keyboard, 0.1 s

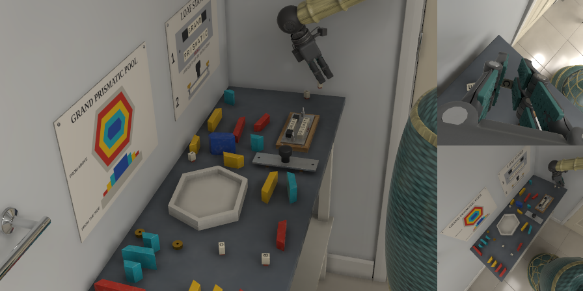R 304 825 1759, 48 87 8, 16 0 -99, 18. Base. Camera 1791, -3 52 85, 100 5 0

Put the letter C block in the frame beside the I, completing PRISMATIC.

> a6 r1 s13 e10 x5
